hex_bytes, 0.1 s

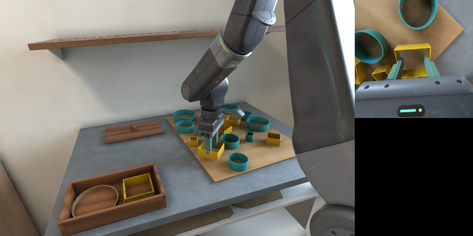R 98 394 585, 1 100 0, -49 0 -87, 47. Base. Camera 437, -2 42 91, 100 5 0

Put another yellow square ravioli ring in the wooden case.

7EC8327727FF80082B8CB800800800
